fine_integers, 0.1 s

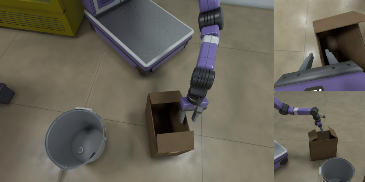R 786 -375 296, 25 -18 -95, -59 -81 0, 50. Camera 785 -725 1047, -33 32 -89, 67 75 2
78552,-37544,29606,28645,-9288,4583,5042

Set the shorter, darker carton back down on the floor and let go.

78576,-37556,34374,28668,-9292,4521,5042
